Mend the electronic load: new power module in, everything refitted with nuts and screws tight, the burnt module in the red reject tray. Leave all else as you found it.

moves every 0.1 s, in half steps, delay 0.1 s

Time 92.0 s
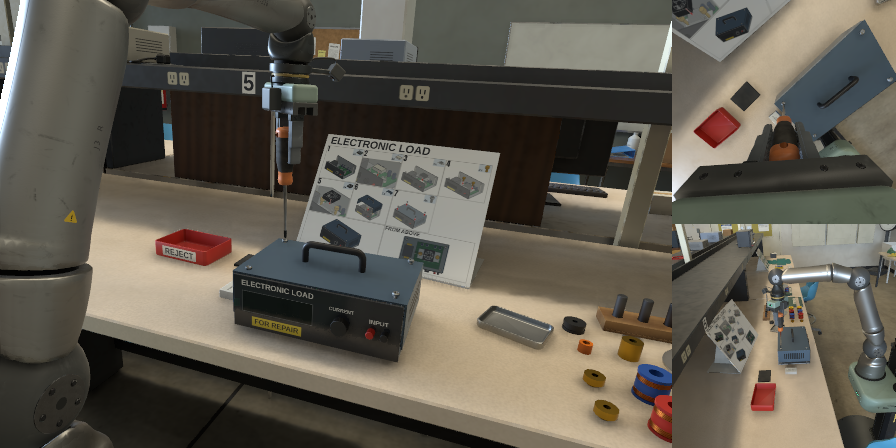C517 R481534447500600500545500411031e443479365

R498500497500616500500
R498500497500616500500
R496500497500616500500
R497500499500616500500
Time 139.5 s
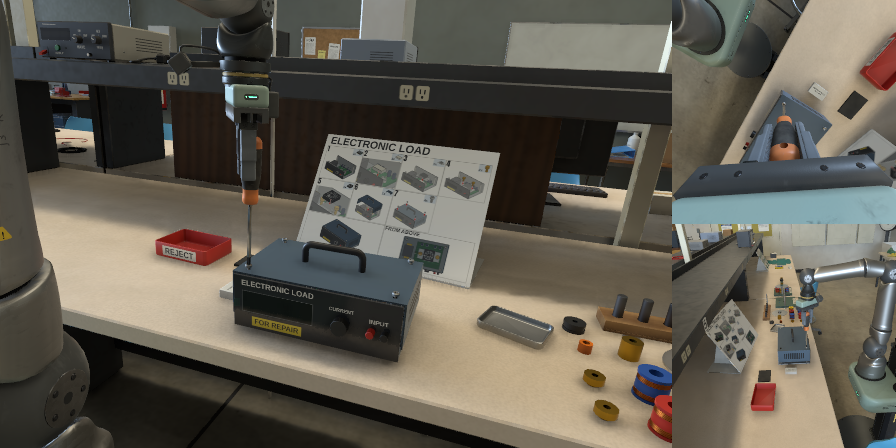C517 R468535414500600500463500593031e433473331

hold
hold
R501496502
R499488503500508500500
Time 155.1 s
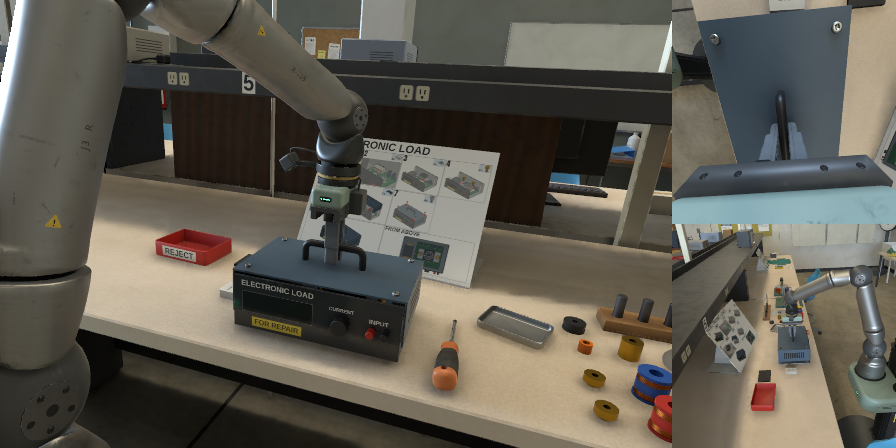C517 R503569421499600500531500595012e446478359

R500484500
R500488500
hold
hold
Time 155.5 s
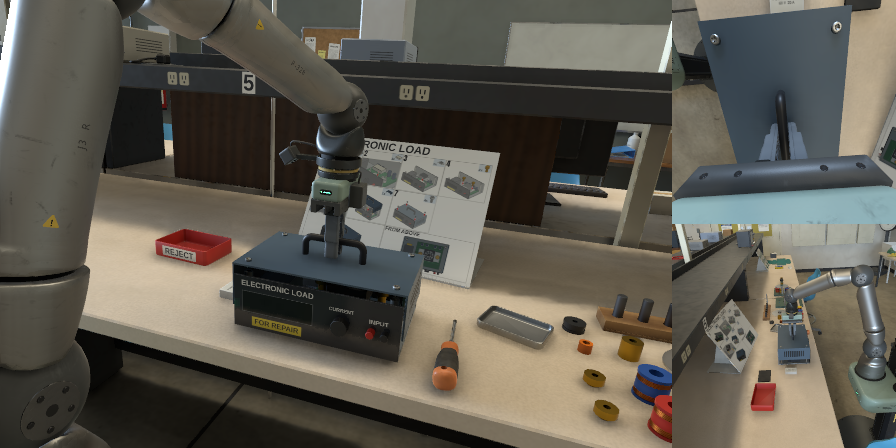C517 R502567421499600500531500595012e446477358

R500470500
R500440500
R500416500
R492408502
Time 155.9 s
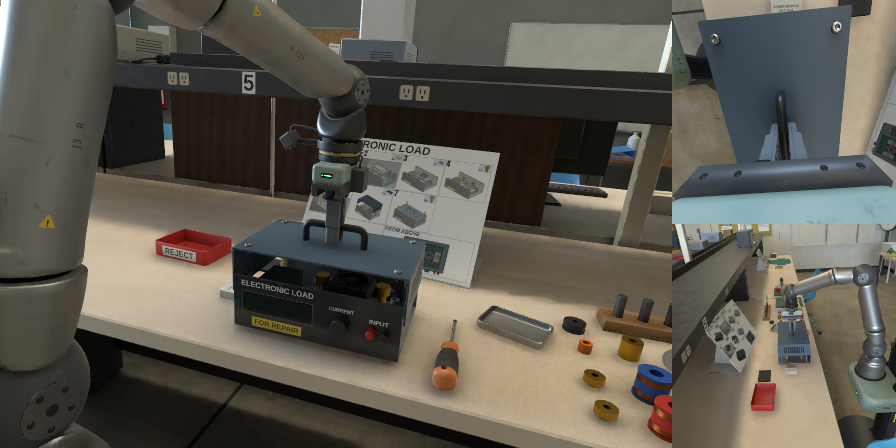C517 R502559421499600500531500595012e445477356

R462428510
R431460520
R409484526
R399492529
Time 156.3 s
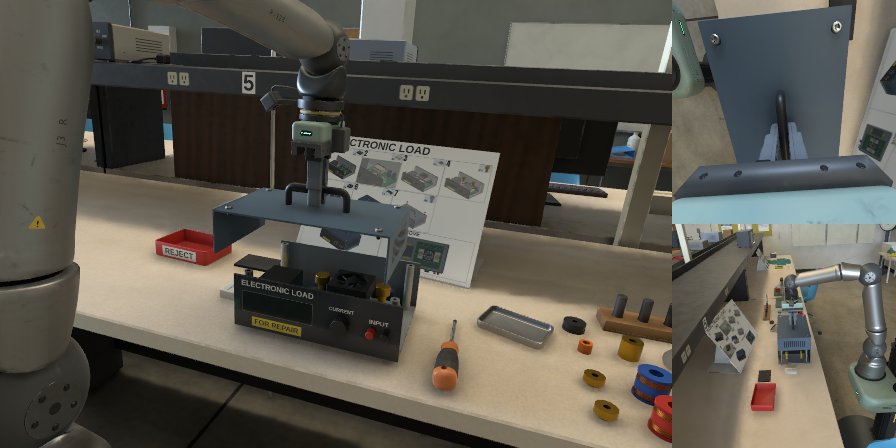C517 R492546424500600500532500595012e441475351

R396496528
R395498529
R395496529
R395496529
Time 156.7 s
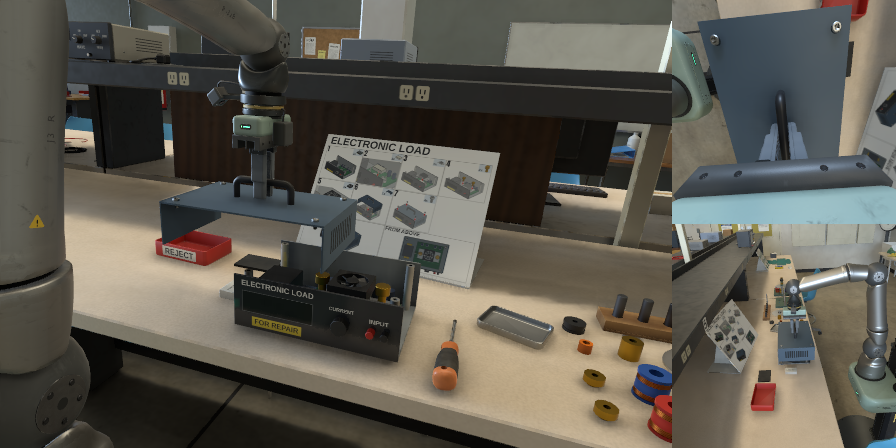C517 R469546430500600500532500595012e436474347

R396496528
R396496528
R395498529
R395498529
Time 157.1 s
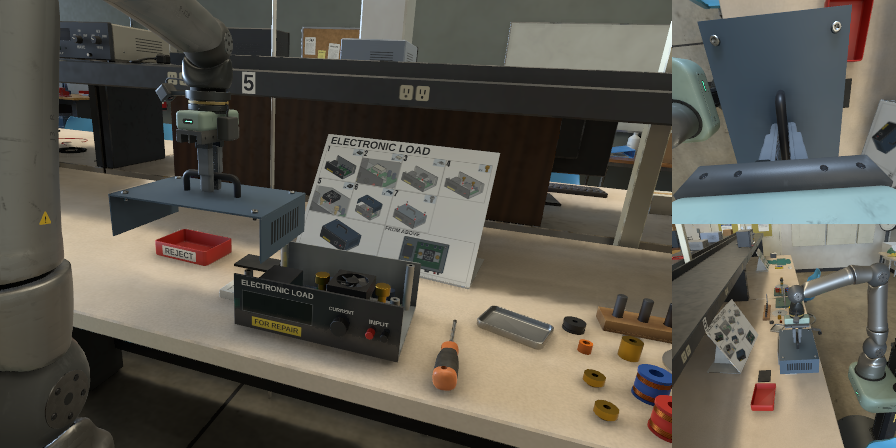C517 R446546437500600500532500595012e434474348

R397496530
R397496530
R395496529
R398500527
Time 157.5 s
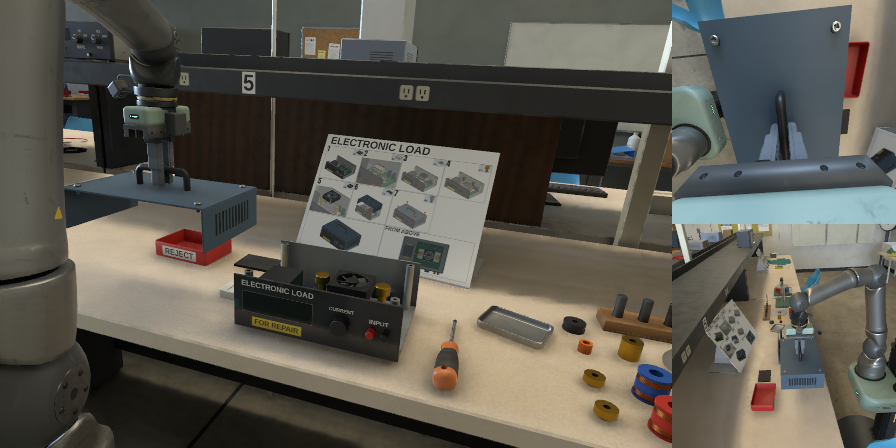C517 R423546443500600500532500595012e431475353

R414516523
R436538517
R466568510500500500500
R489590501
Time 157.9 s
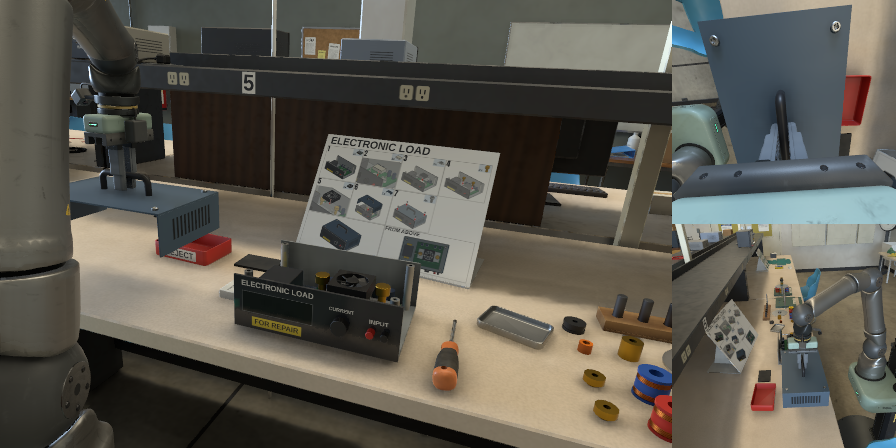C517 R406552448500600500532500595012e428477361

R500592500
R502580499e490508524
R502556499
R502534499
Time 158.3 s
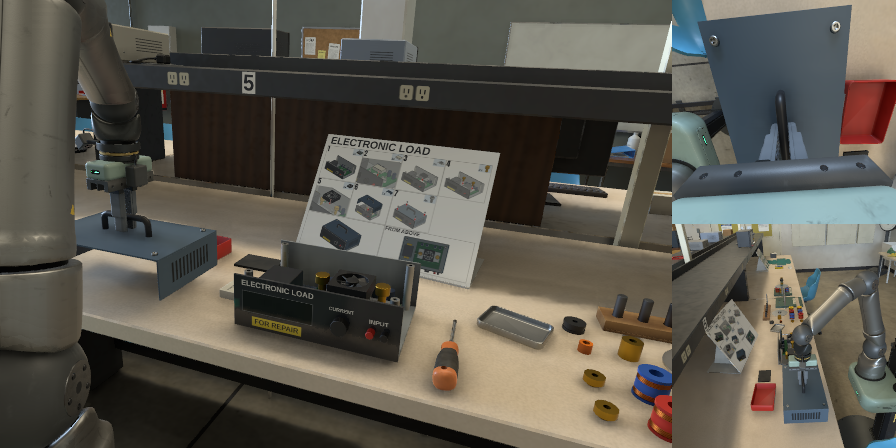C517 R405572448500600500532500595012e427479366

R503520498
R502514499
R500506500
R500504500500500500528
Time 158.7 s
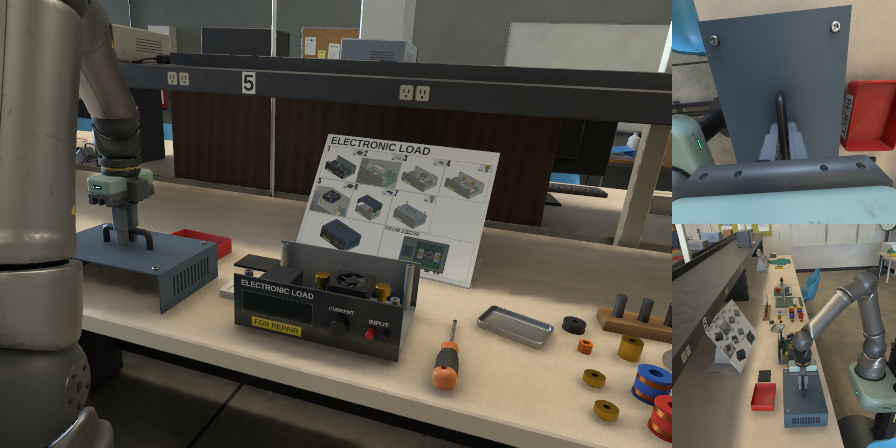C517 R406577448500600500532500595012e427480368

hold
hold
hold
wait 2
R502476499
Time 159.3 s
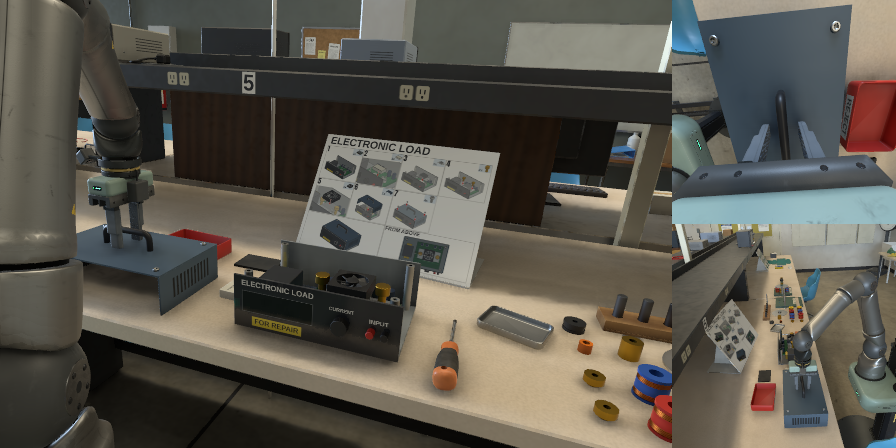C517 R406577448500600500532500595040e427480369

R502448499500500500540
R505428497
R518424495
R548444487
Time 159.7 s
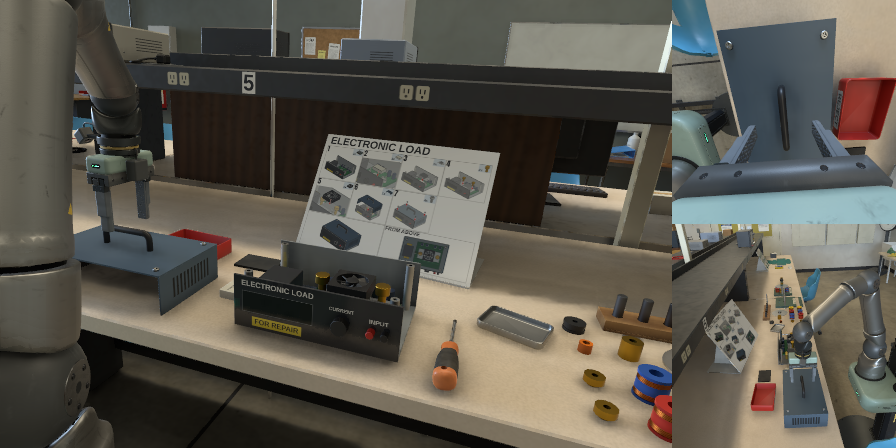C517 R407565447500600500532500595080e427478365

R576472480
R593492473
R598498471
R603500470
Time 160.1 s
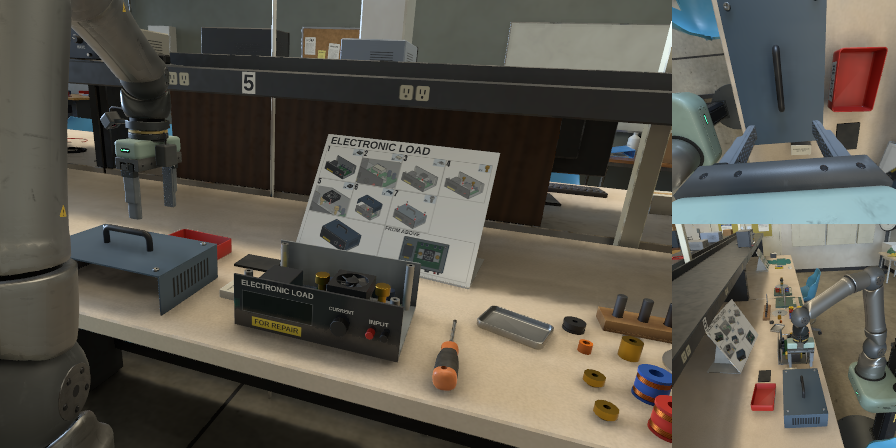C517 R424559443500600500532500595080e430476357

R602500473
R599500472
R601500471
R601502471
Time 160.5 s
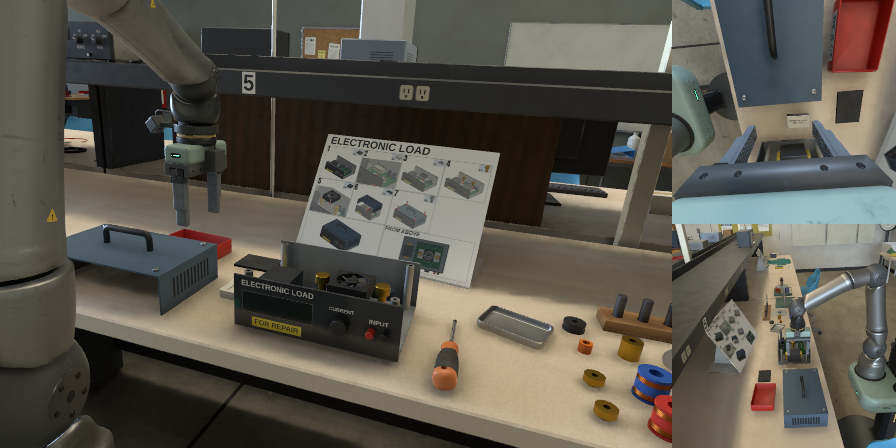C517 R446559436499600500532500595080e433475351

R602500473
R602500473
R601500471
R601500471
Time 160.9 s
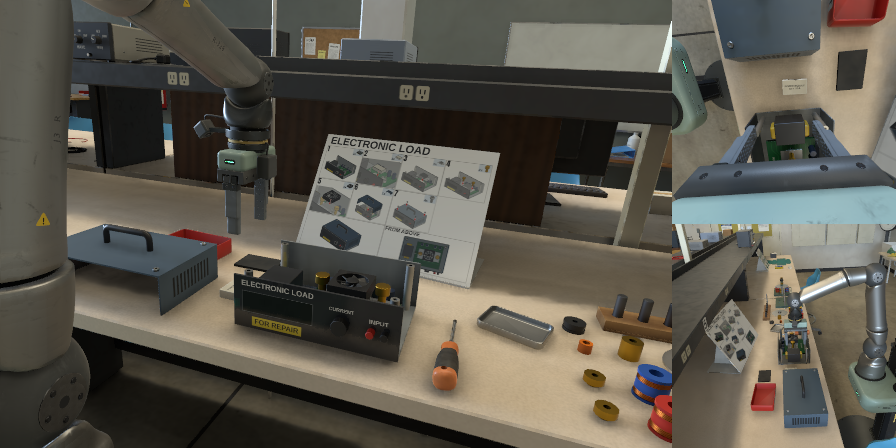C517 R468560430499600500532500595080e436475350

R601500471
R601500471
R601500471
R601500471
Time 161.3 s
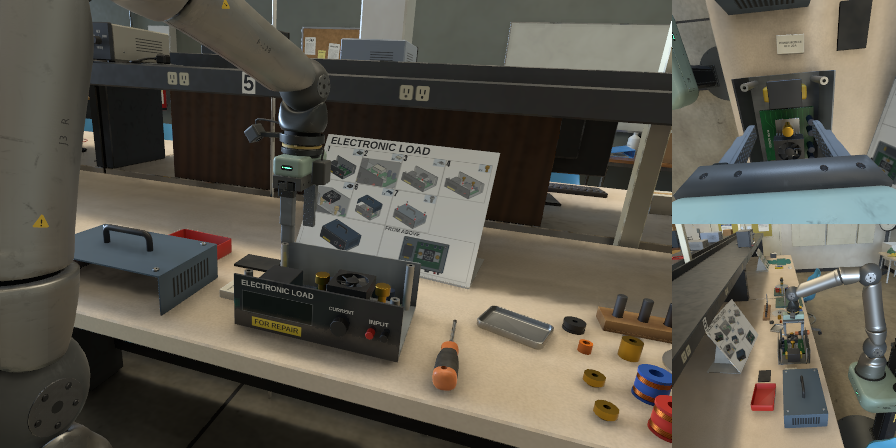C517 R491559424499600500532500595080e440475352

R597504473
R575520479
R550536486
R524540494
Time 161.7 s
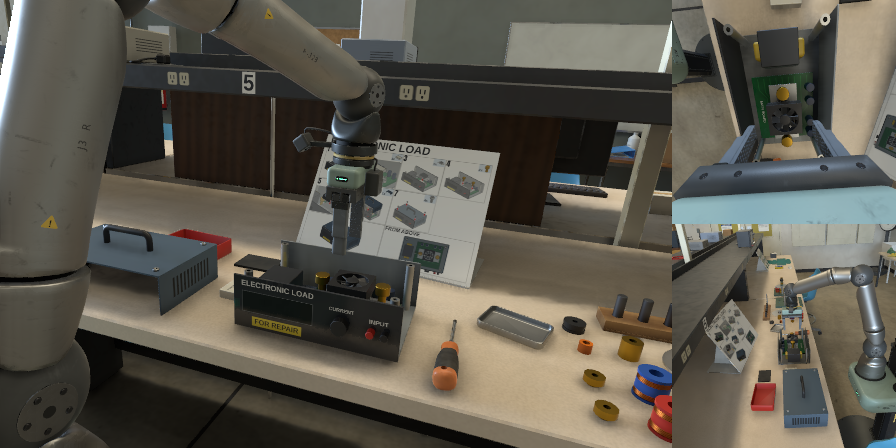C517 R509562419499600500532500595080e447477357

R506534499
R500520500
hold
hold
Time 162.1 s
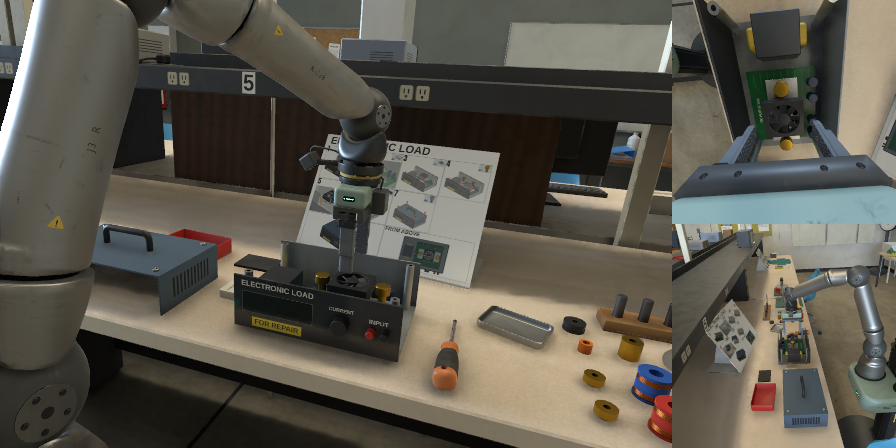C517 R511568418500600500532500595080e449478360

hold
R498518501
R498536501
R500544500
R500542500
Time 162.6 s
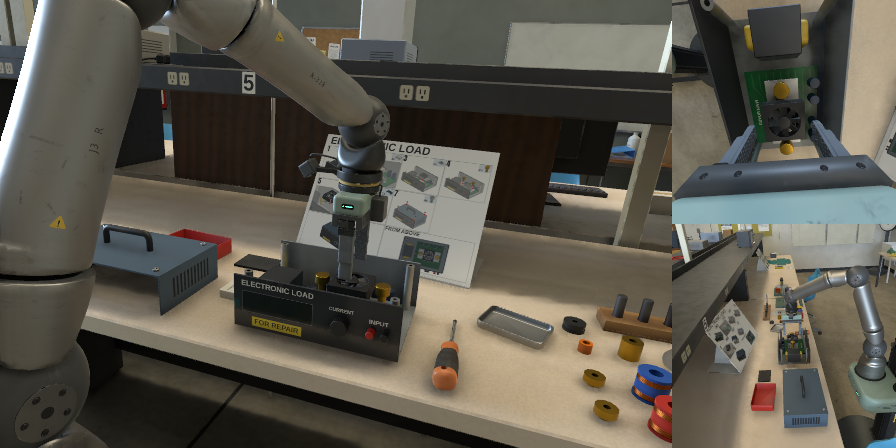C517 R511572418500600500532500595080e450479361

R500534500
R500528500
R500516500
R500504500
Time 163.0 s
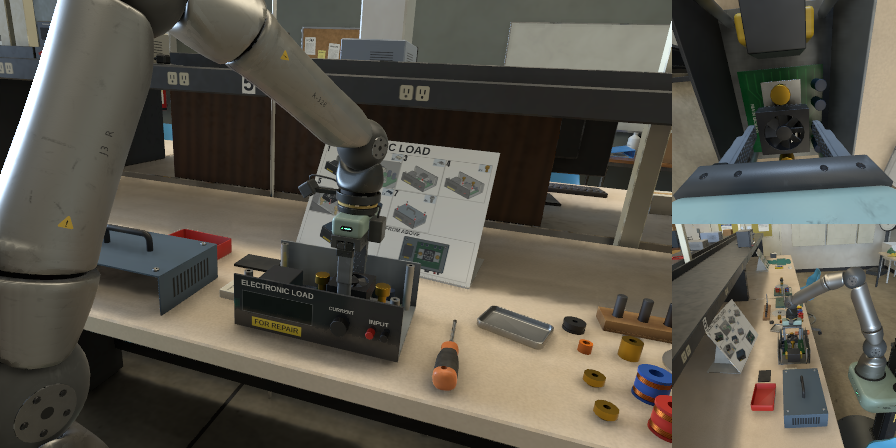C517 R511580418500600500532500595080e452480364

hold
R500498500500500500460
R500500500500500500460
R500500500500500500460
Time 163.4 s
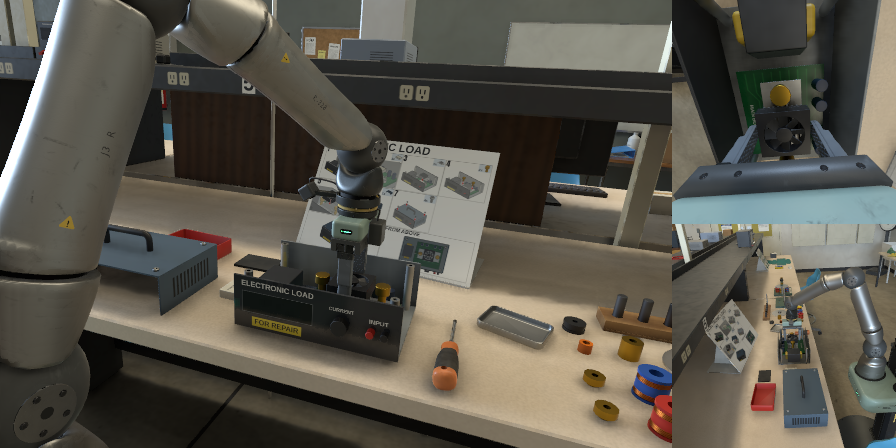C517 R511581418500600500532500595067e452480364

R500500500500500500490
R500500500500500500490
R500500500500500500490
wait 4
R500476500
R498452501
R481440499
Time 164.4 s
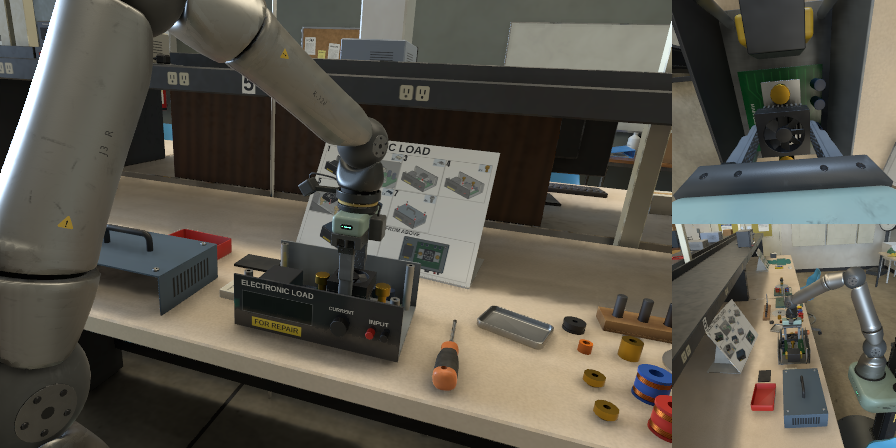C517 R511577418500600500532500595067e452480363

R461444499
R433462499
R409486498
R397498496
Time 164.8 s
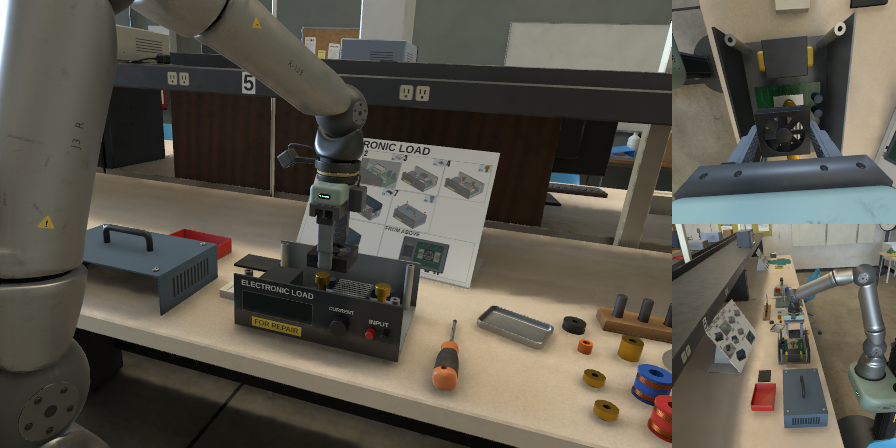C517 R500568418500600500532500595067e445477356

R395500497
R397500496
R398500497
R395500497
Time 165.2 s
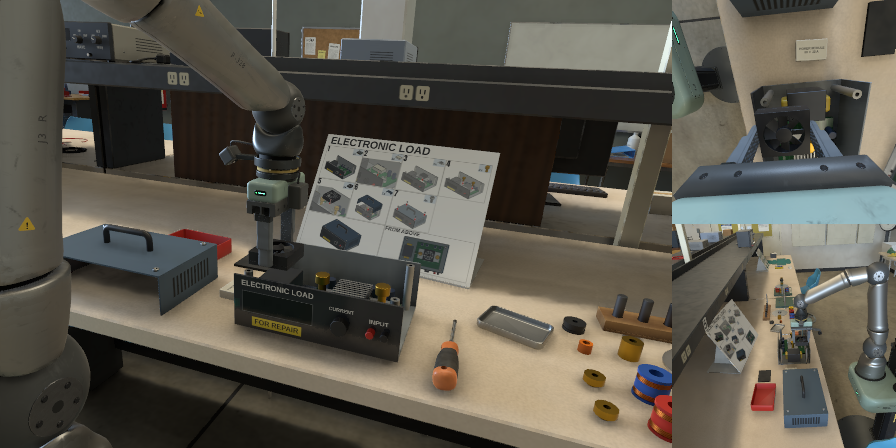C517 R477568417500600500532500595067e437474345

R398502497
R404508496
R416518497
R446542498
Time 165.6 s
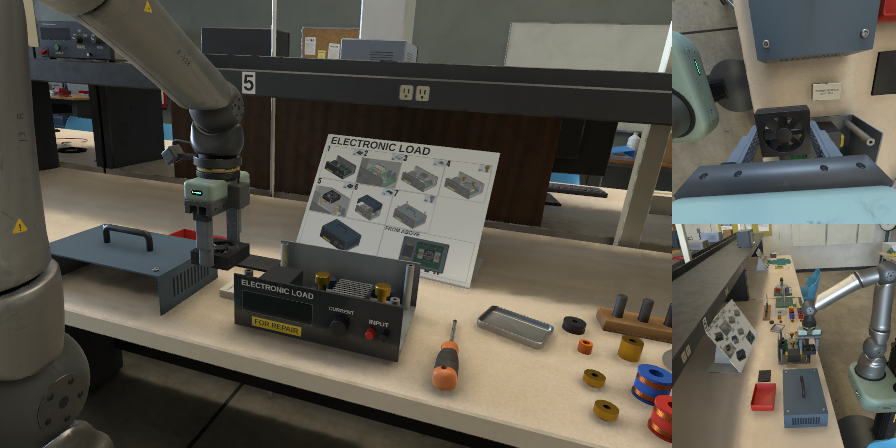C517 R455569416500600500532500595067e432473337

R477564499
R494558501
R498538501
R500518500
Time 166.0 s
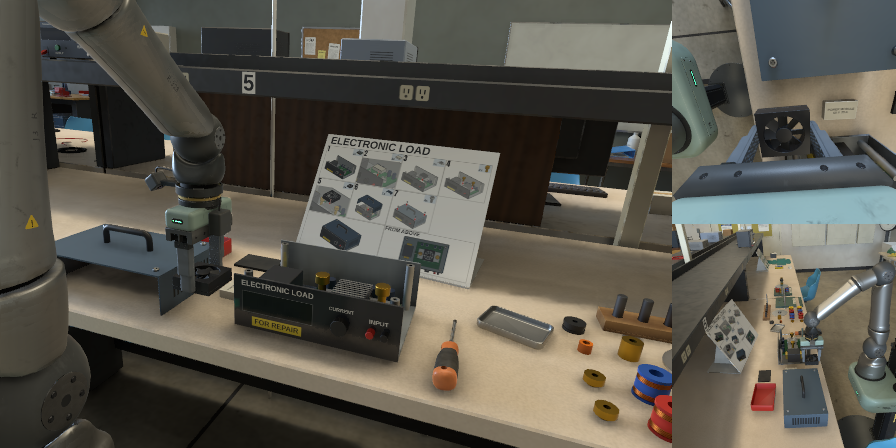C517 R450580416500600500532500595067e433473341

hold
hold
hold
R500518500
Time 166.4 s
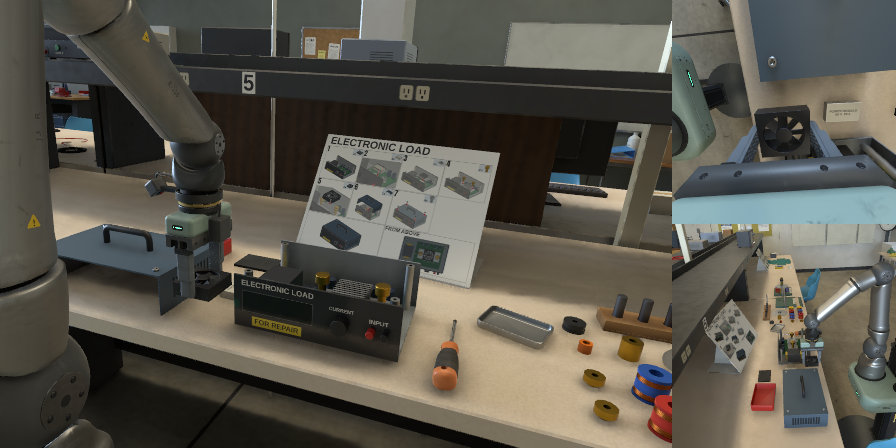C517 R450582416500600500532500595067e433474342

R500534500
R501544502499500498500
R502544499
R502536499
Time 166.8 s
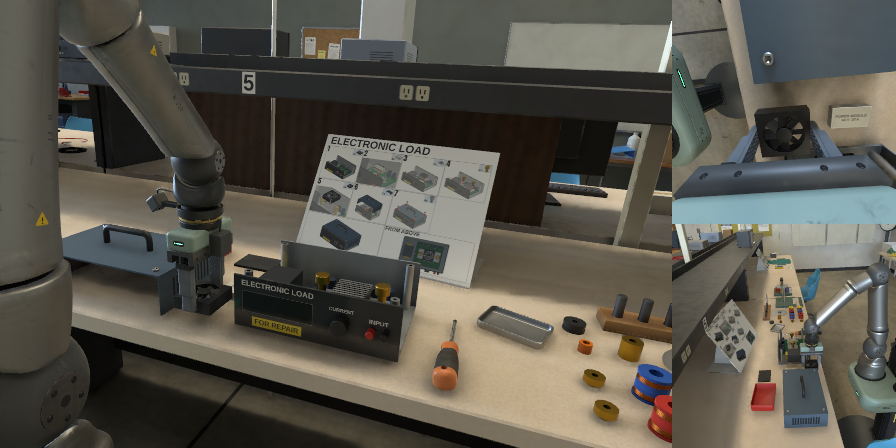C517 R450589416500600499532500595067e434474347

R500524500
R500518500
R500514500
R500508500
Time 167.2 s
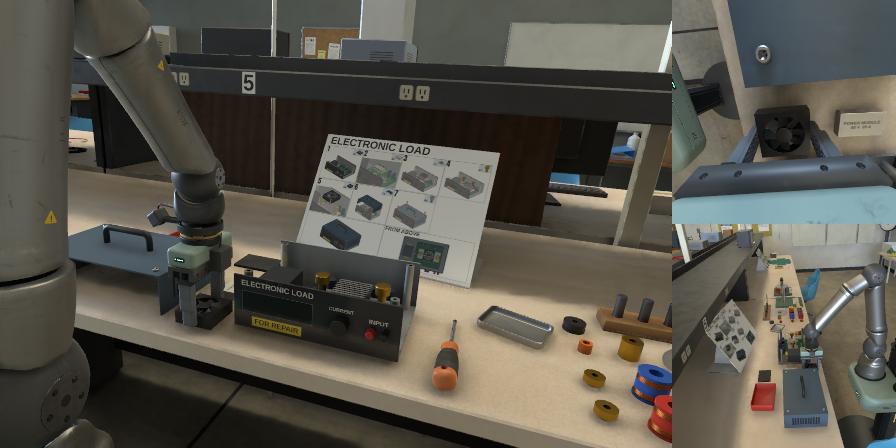C517 R450595416501600500532500595067e435475351

R500502500500500500513
hold
hold
hold
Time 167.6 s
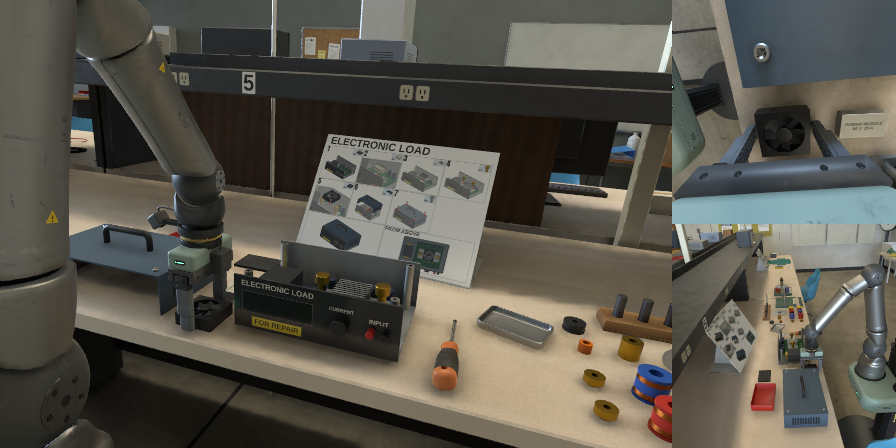C517 R450596416501600500532500595080e435475352

R500500500
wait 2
R500474500
R500446500
R500420500
R501406502500502500460
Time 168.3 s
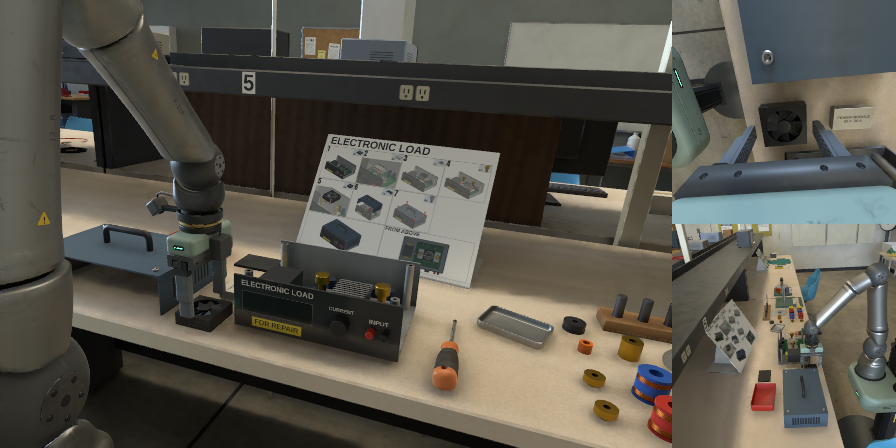C517 R450588416501600500532500595080e434474348

R506408499500512500460
R515424498500530500463
R531454499498558501500
R546482500498584501500
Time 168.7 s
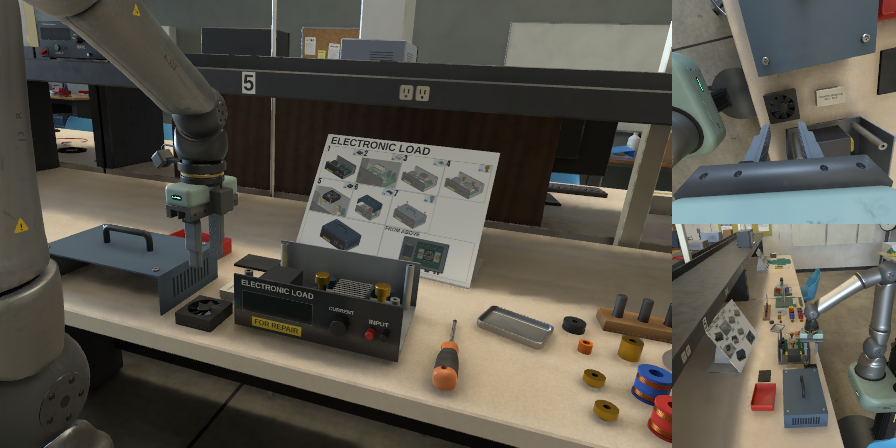C517 R453569416501600500547499588038e432473337

R553496500500598500500
R552498499500600500500
R552498499500600500500
R554500498500600500500
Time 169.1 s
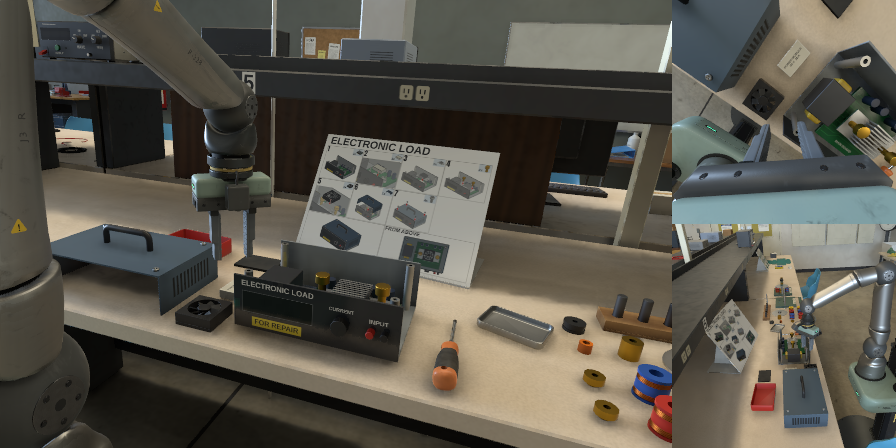C517 R464568416500600500594500534038e433473338

R554498498502600499500
R554498498502602499500
R552498499500602500500
R553498500500600500500
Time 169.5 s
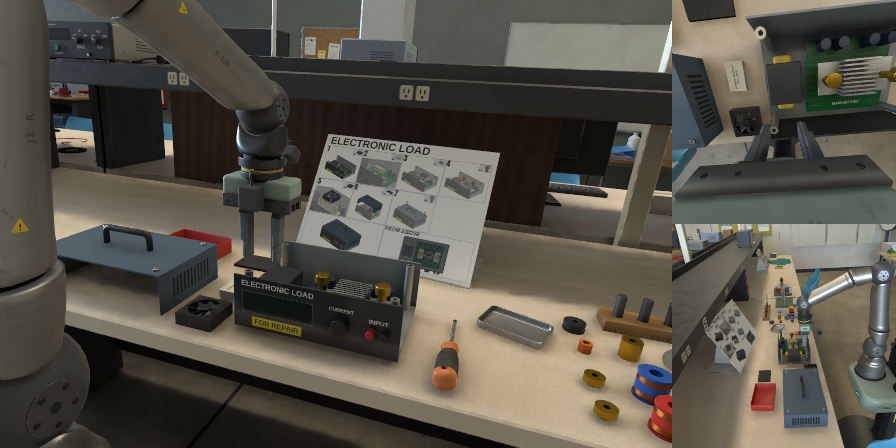C517 R476567415500600500591500459038e435474342

R555498499500600500500
R554498498500600500500
R554498498500600500500
R552498499499602498500
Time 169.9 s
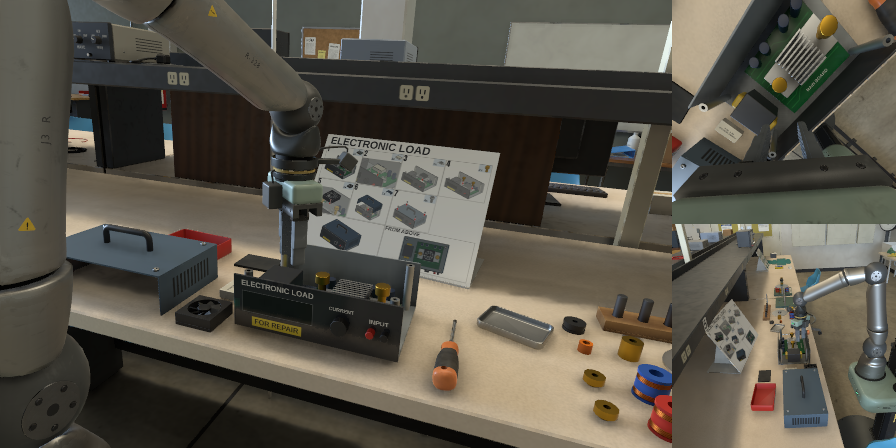C517 R487567415500600500537500407038e439474346

R552500499499600498500
R554500498502600499500
R555500499502600499500
R554500498500602500500
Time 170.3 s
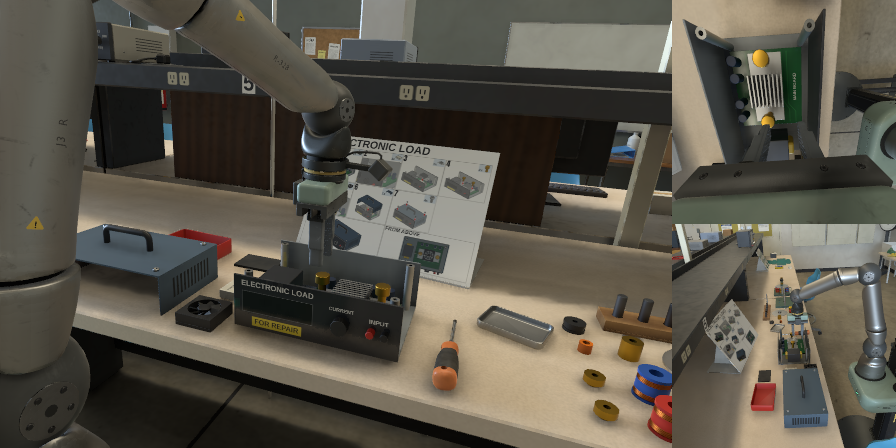C517 R499567415500600500462500408038e442475351

R552500499500602500500
R552500499502600499500
R553500500501600497500
R554500498500600500500
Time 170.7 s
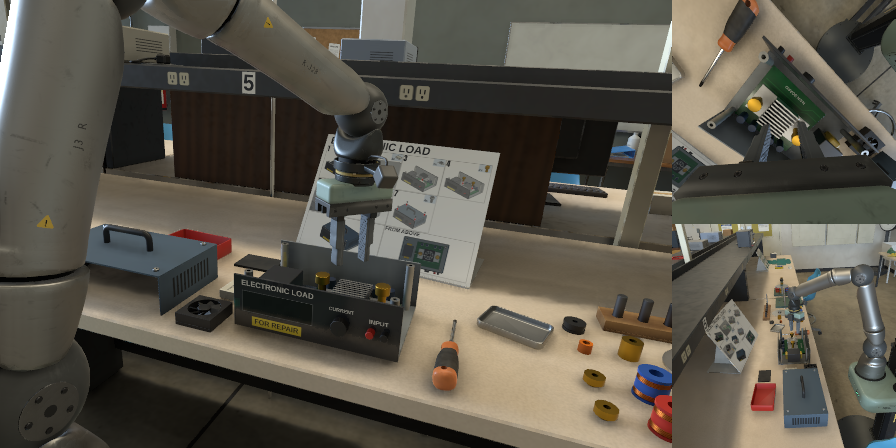C517 R511567414500600500408500460038e447477357

R551500497500594500500
R546500497500586500500
R532500500500564500500
R521502500499540498500
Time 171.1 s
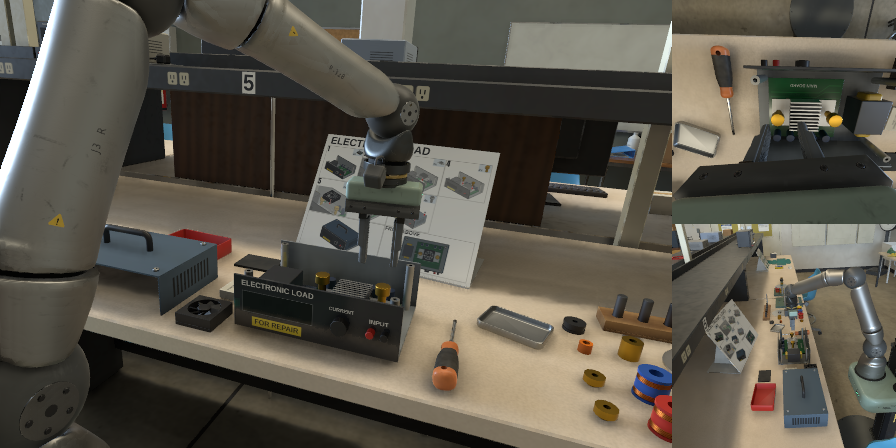C517 R521567414500600500404500527038e451480363

R509500500499520498500
R504500500
hold
hold
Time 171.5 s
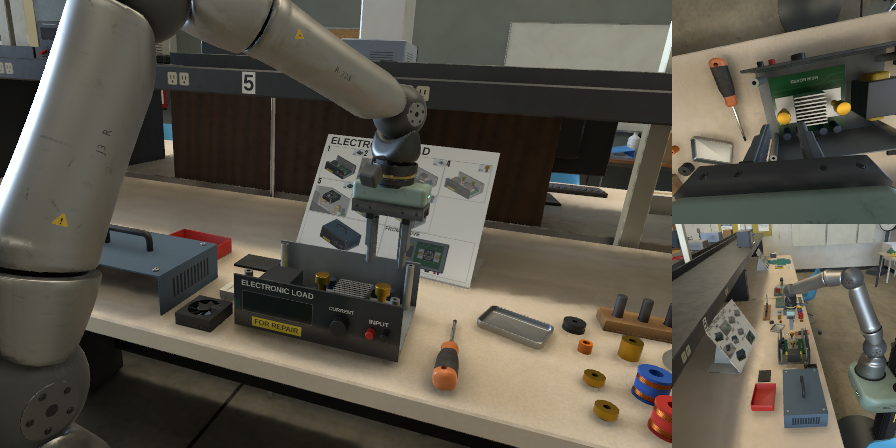C517 R523567414500600499408500540038e452481365

R500518500502500499500
R500536500
R500544500
R500542500
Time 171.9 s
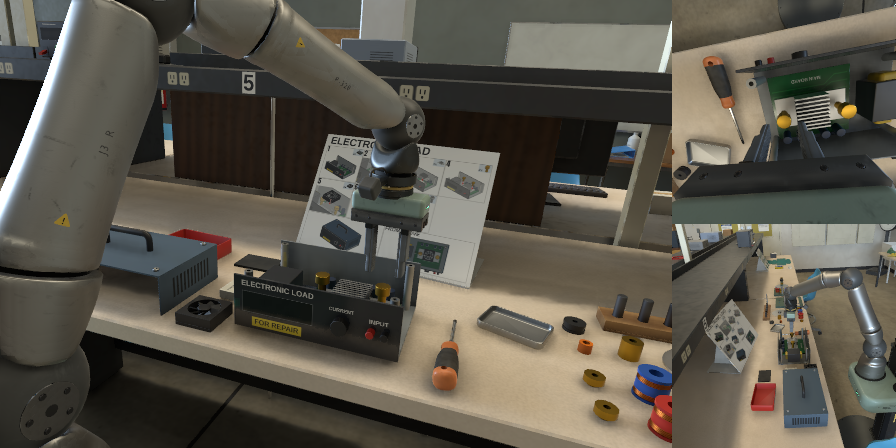C517 R523572414501600500408500540038e453481366

R500536500
R500528500
R500516500
hold
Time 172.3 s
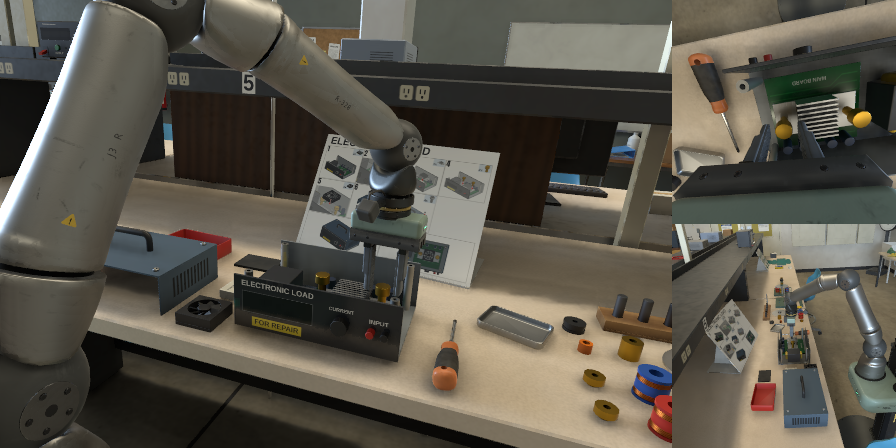C517 R523579414501600500408500540038e454483369

hold
R500500500501500502462
hold
hold
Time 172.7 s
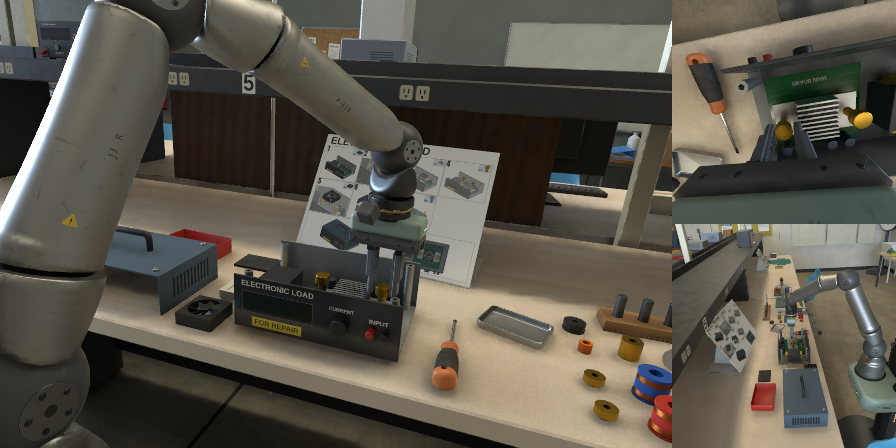C517 R523579414500600501408500540024e455483369

hold
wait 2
R500500500499450498500
R500500500499400498500
R500500500499382498500
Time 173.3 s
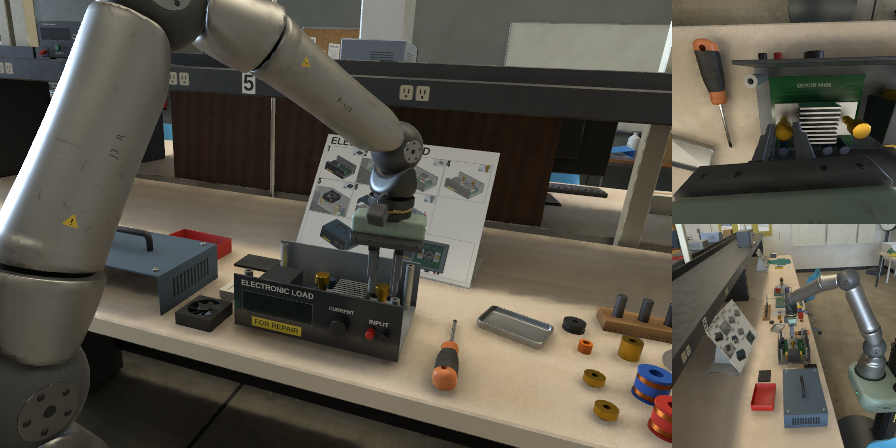C517 R523579414500600500401500515024e455483368

R500500500499382498500
R500500500499382498500
R500500500499382498500
R502500499499382498500
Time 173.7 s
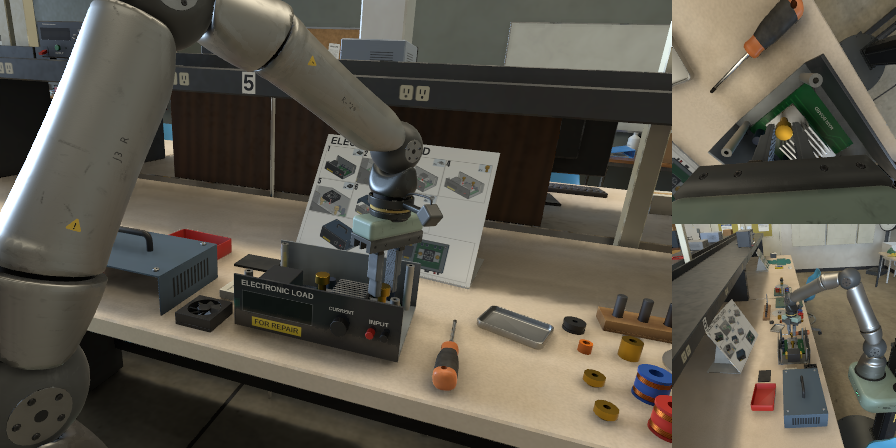C517 R523579414500600500427500432024e457482365

R502500499500384500500
R502500499500384500500
R500500500500382500500
R500500500500382500500
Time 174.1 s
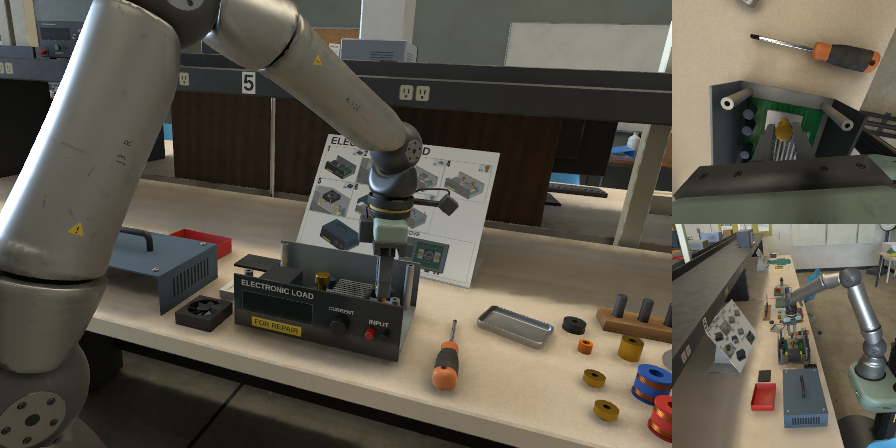C517 R523579414500600500507500400024e459482363

R501500502500382500500
R501500502500382500500
R501500502499382498500
R501500502499382498500
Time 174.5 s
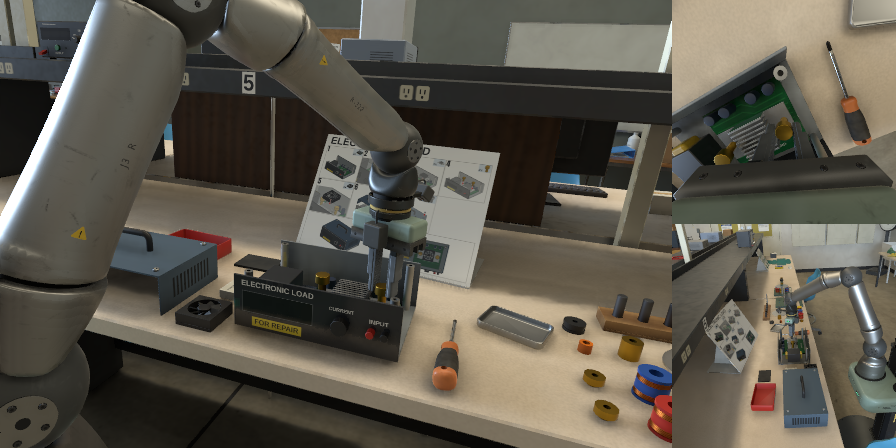C517 R523579414500600500582500443024e462482360

R501500502499382498500
R501500502499382498500
R501500502499382498500
R501500502500382500500
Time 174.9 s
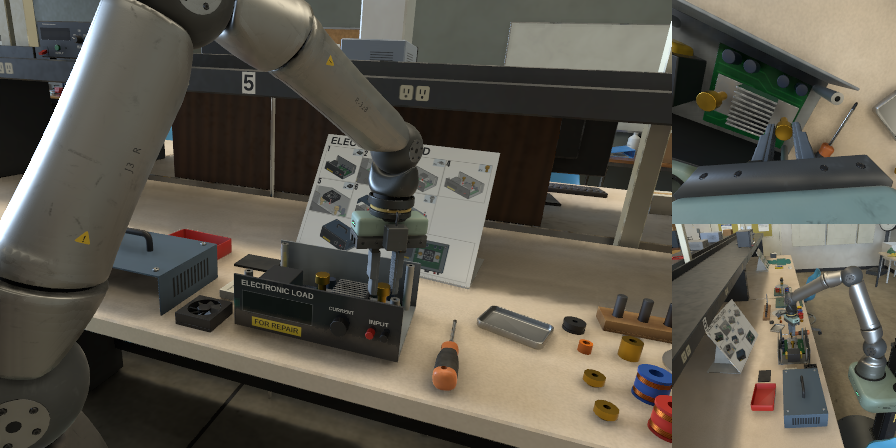C517 R523579414500600500596500529024e464482358

R501500502500382500500
R498500501500382500500
R498500501500382500500
R498500501500382500500
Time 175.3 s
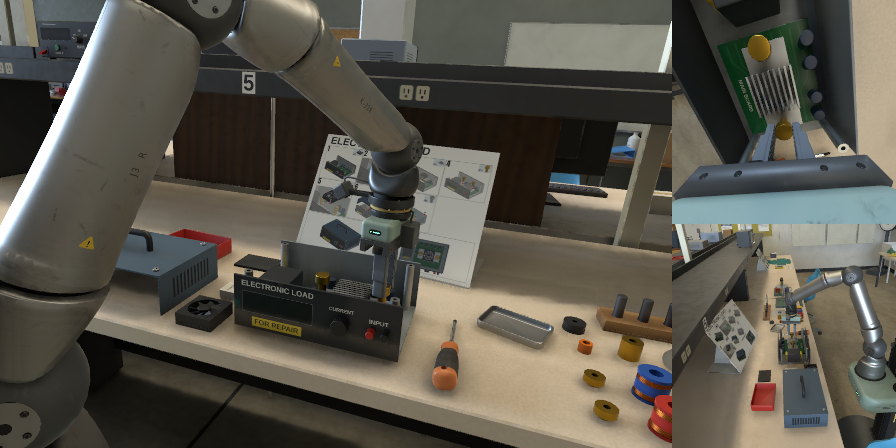C517 R523579414500600500537500593024e466482355

R498500501500390500500
R500500500500432500500
R500500500500476500510
hold
